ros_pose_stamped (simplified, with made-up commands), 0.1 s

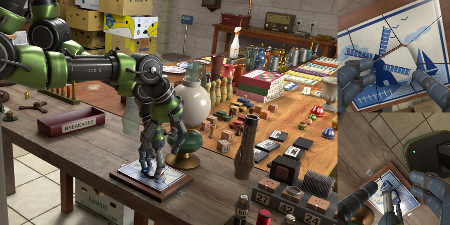R 315 -240 953, 0 0 -100, -98 21 0, 45, tips 0 -32 145, 12 30 146, -12 30 147. L 358 -120 822, 2 0 -100, -6 -100 0, 52, tips 0 35 145, 12 -36 147, -12 -32 146. Base. Camera -172 -964 1380, 53 78 -34, 84 -53 9
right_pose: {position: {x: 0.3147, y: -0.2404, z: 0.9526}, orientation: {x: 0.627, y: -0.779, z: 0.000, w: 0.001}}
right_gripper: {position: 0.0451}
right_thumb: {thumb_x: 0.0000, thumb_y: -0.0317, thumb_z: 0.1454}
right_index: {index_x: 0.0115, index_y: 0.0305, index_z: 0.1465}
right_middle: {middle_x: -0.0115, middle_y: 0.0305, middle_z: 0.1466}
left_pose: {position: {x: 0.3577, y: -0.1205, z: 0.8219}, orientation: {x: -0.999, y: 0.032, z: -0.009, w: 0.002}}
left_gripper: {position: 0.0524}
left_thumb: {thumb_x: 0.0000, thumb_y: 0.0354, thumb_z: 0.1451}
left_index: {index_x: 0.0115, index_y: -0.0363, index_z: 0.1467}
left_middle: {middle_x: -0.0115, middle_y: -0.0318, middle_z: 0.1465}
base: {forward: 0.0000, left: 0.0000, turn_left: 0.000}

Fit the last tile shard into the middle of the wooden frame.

right_pose: {position: {x: 0.3148, y: -0.2405, z: 0.9526}, orientation: {x: 0.627, y: -0.779, z: 0.000, w: 0.002}}
right_gripper: {position: 0.0454}
right_thumb: {thumb_x: 0.0000, thumb_y: -0.0319, thumb_z: 0.1454}
right_index: {index_x: 0.0115, index_y: 0.0307, index_z: 0.1464}
right_middle: {middle_x: -0.0115, middle_y: 0.0309, middle_z: 0.1465}
left_pose: {position: {x: 0.3575, y: -0.1197, z: 0.8211}, orientation: {x: -0.999, y: 0.032, z: -0.009, w: 0.002}}
left_gripper: {position: 0.0517}
left_thumb: {thumb_x: 0.0000, thumb_y: 0.0364, thumb_z: 0.1451}
left_index: {index_x: 0.0115, index_y: -0.0373, index_z: 0.1467}
left_middle: {middle_x: -0.0115, middle_y: -0.0328, middle_z: 0.1465}
base: {forward: -0.0001, left: 0.0000, turn_left: 0.000}
